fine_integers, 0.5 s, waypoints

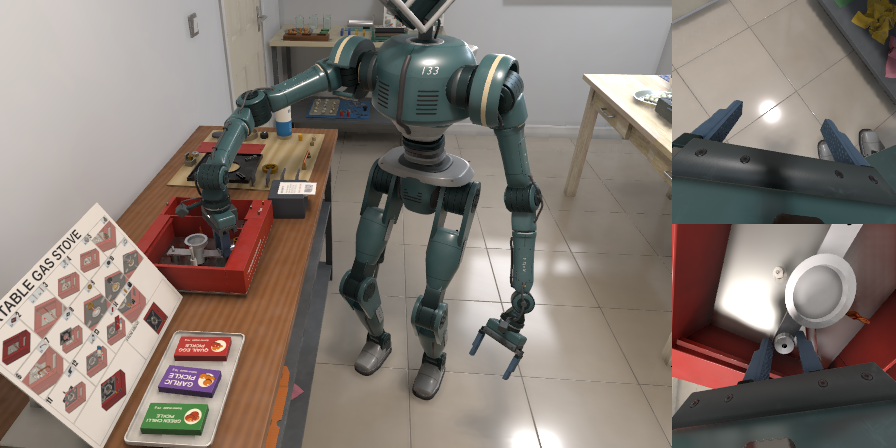R 594 -274 861, 0 0 -100, -40 -92 0, 33. L 223 370 468, 51 -17 -84, -35 -94 -2, 110. Base. Camera 1351 566 1618, -71 -46 -53, -54 84 -1
59374,-27368,86074,30748,-6344,80,3344,22340,37033,46803,28986,-5262,8471,11000,0,0,0

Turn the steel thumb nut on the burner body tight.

59425,-27348,86067,30328,-8055,67,0,22356,37031,46805,28985,-5261,8473,11000,4,0,1
